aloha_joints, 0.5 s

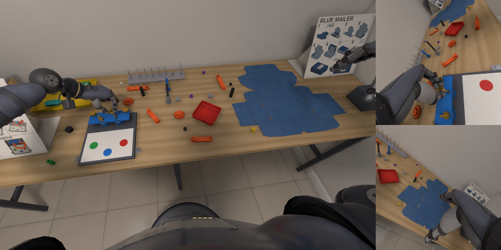R joints 45 122 -39 119 110 -51 8, 379 -479 1128, 0 0 -100, 100 0 0, 96, tips 15 -12 123, 21 106 124, 4 106 125, -13 107 122, -28 104 102. L joints 69 57 -77 89 -80 53 144, 568 251 904, 0 0 -100, -51 86 0, 9, tips 16 -33 125, 24 -56 126, 7 -57 125, -10 -42 56, -22 -42 51. Torso joints 696. Base. Camera 121 -10 1396, 55 -8 -83, -14 -99 0
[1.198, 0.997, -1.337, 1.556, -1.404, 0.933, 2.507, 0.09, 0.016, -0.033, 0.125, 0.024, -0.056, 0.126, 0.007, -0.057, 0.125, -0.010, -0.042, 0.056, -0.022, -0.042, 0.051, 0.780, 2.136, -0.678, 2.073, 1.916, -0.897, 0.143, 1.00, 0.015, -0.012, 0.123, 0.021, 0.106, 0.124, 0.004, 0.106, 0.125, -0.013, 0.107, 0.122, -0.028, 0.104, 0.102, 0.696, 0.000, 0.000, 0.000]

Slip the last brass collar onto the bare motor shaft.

[1.185, 0.994, -1.338, 1.544, -1.404, 0.921, 2.494, 0.00, 0.016, -0.048, 0.120, 0.022, -0.048, 0.123, 0.006, -0.050, 0.122, -0.010, -0.043, 0.056, -0.022, -0.042, 0.051, 0.780, 2.136, -0.678, 2.073, 1.916, -0.897, 0.143, 1.00, 0.015, -0.012, 0.123, 0.021, 0.106, 0.124, 0.004, 0.106, 0.125, -0.013, 0.107, 0.122, -0.028, 0.104, 0.102, 0.696, 0.000, 0.000, 0.000]
